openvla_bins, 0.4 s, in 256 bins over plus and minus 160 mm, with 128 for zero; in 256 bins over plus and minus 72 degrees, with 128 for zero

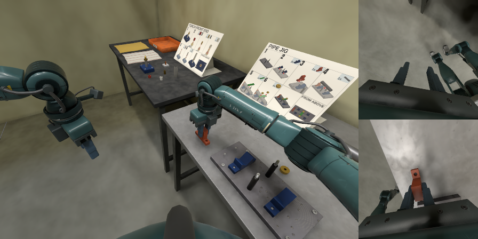R 98 53 629, 1 75 67, 88 -33 35, 20. L -254 82 436, 0 75 66, 76 43 -48, 46. Base. Head 0 41. Camera 1334, 0 -75 -66

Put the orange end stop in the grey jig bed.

142 115 103 129 146 144 0 128 128 128 128 128 128 106 128 128 128 128 128
